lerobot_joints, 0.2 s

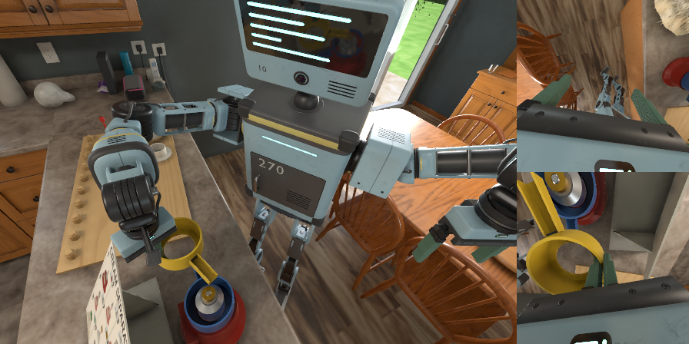R joints 113 27 -94 81 -78 95 -20, 510 -146 253, 1 -1 -100, 96 -27 1, 5. L joints 16 116 22 115 128 -104 63, 271 403 388, 0 0 -100, 49 -87 0, 110. Torso joints 514. Base. Camera 652 164 797, -66 -30 -69, -47 88 6
{"right_j1.pos": 113.5, "right_j2.pos": 26.8, "right_j3.pos": -93.6, "right_j4.pos": 81.2, "right_j5.pos": -77.9, "right_j6.pos": 95.4, "right_j7.pos": -19.7, "right_grip.pos": 4, "left_j1.pos": 16.4, "left_j2.pos": 116.2, "left_j3.pos": 22.4, "left_j4.pos": 115.5, "left_j5.pos": 127.6, "left_j6.pos": -103.7, "left_j7.pos": 62.6, "left_grip.pos": 100, "t1.pos": 514.3, "forward.pos": 0.0, "left.pos": 0.0, "turn_left.pos": 0.0}

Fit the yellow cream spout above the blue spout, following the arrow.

{"right_j1.pos": 113.6, "right_j2.pos": 16.0, "right_j3.pos": -93.7, "right_j4.pos": 69.5, "right_j5.pos": -77.2, "right_j6.pos": 95.9, "right_j7.pos": -7.5, "right_grip.pos": 0, "left_j1.pos": 16.4, "left_j2.pos": 116.1, "left_j3.pos": 22.4, "left_j4.pos": 115.5, "left_j5.pos": 127.6, "left_j6.pos": -103.7, "left_j7.pos": 62.6, "left_grip.pos": 100, "t1.pos": 514.3, "forward.pos": 0.0, "left.pos": 0.0, "turn_left.pos": 0.0}
